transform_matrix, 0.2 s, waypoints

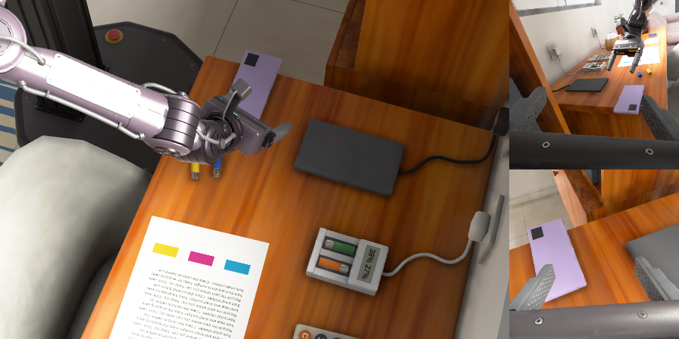R 481 -264 74, 25 75 -61, 95 -31 0, 94. L 393 107 190, 43 -90 -7, -86 -39 -33, 110. Camera 724 -1030 1333, -15 46 -88, 95 32 0
right matrix: 0.190 0.949 0.251 0.481 0.577 -0.315 0.754 -0.264 0.794 0.001 -0.608 0.074; gripper: 0.094
left matrix: -0.268 -0.862 0.430 0.393 -0.202 -0.386 -0.900 0.107 0.942 -0.328 -0.071 0.190; gripper: 0.110

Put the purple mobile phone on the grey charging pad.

right matrix: 0.092 0.988 0.127 0.457 0.606 -0.157 0.780 -0.239 0.790 0.005 -0.613 0.070
left matrix: -0.266 -0.863 0.430 0.392 -0.202 -0.386 -0.900 0.107 0.942 -0.327 -0.072 0.190
